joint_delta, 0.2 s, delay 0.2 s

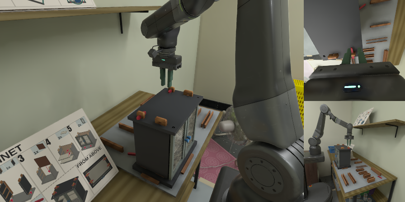R joints 26 29 84 0 68 68, 460 -267 315, -1 0 -100, 100 -6 -1, 20. Torso joints 539. Base. Camera 139 363 614, 47 -75 -48, -85 -52 -2

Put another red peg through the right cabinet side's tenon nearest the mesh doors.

R415564444484503761500 B500500500
